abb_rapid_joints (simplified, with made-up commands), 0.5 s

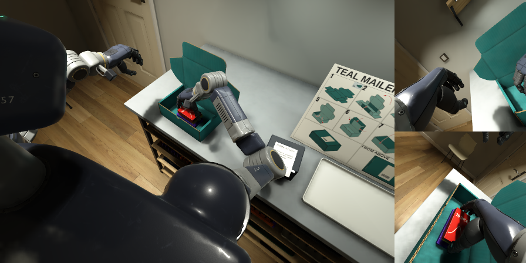R joints 28 56 -62 82 65 -73 -23, 540 -43 871, 0 0 -100, 47 88 0, 95, tips 15 -8 124, 21 102 125, 4 101 125, -13 102 121, -28 101 104. L joints 55 62 -65 110 43 -58 24, 577 164 1038, 47 -17 -87, -82 29 -50, 28, tips 15 -25 124, 21 -68 126, 4 -68 125, -12 -69 121, -28 -71 109. Torso joints 529. Base. Camera -6 -226 1505, 57 16 -80, 23 -97 -3
T_ROB_R: MoveAbsJ [27.9,56.3,-62.2,82.0,64.6,-73.4,-22.7], v10, fine, tool0;
T_ROB_R: g_MoveTo 94.7;
T_ROB_R: Set_thumb [14.5,-8.2,124.0];
T_ROB_R: Set_index [21.1,101.6,125.2];
T_ROB_R: Set_middle [4.0,101.4,125.1];
T_ROB_R: Set_ring [-12.7,101.6,121.4];
T_ROB_R: Set_little [-27.9,100.7,104.3];
T_ROB_L: MoveAbsJ [54.7,62.4,-65.2,110.1,43.1,-58.1,24.2], v10, fine, tool0;
T_ROB_L: g_MoveTo 27.9;
T_ROB_L: Set_thumb [14.5,-25.3,124.1];
T_ROB_L: Set_index [21.2,-68.0,125.5];
T_ROB_L: Set_middle [4.0,-68.2,125.0];
T_ROB_L: Set_ring [-12.2,-68.9,121.2];
T_ROB_L: Set_little [-27.8,-71.3,109.0];
Set_torso [529.5];
Set_base [0.0,0.0,0.0];

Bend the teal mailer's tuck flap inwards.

T_ROB_R: MoveAbsJ [30.7,62.1,-59.1,88.8,69.3,-81.0,-17.7], v150, fine, tool0;
T_ROB_R: g_MoveTo 88.7;
T_ROB_R: Set_thumb [14.5,-3.2,124.0];
T_ROB_R: Set_index [21.1,96.6,125.3];
T_ROB_R: Set_middle [4.0,96.4,125.1];
T_ROB_R: Set_ring [-12.7,96.7,121.4];
T_ROB_R: Set_little [-27.9,98.0,106.2];
T_ROB_L: MoveAbsJ [54.6,62.4,-65.2,110.1,43.0,-58.1,24.3], v10, fine, tool0;
T_ROB_L: g_MoveTo 28.1;
T_ROB_L: Set_thumb [14.6,-24.9,124.2];
T_ROB_L: Set_index [21.1,-68.1,125.2];
T_ROB_L: Set_middle [4.1,-68.8,124.8];
T_ROB_L: Set_ring [-12.2,-69.3,121.6];
T_ROB_L: Set_little [-27.8,-71.9,109.0];
Set_base [0.1,0.0,0.0];
